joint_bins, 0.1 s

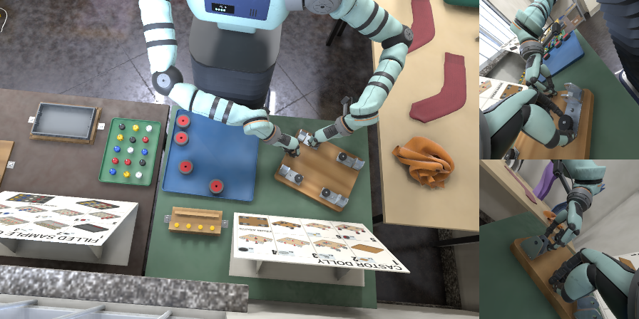R joints 70 4 -72 72 64 -38 13, 425 244 26, 7 26 -96, 21 94 27, 0, tips 8 36 100, 18 38 104, 1 42 104. L joints 3 66 -5 115 107 -71 -23, 383 327 37, 0 0 -100, -49 87 0, 18, tips 13 -18 104, 13 -60 106, 5 -37 61. Torso joints 208. Base. Camera 841 57 1065, -33 2 -94, -13 99 6

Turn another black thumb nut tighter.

128 128 128 128 128 128 128 0 128 128 128 128 128 128 128 128 128 128 128 128 128 128 128 128 57 128 128 128 128 128 128 128 128 128 128 128 128 128
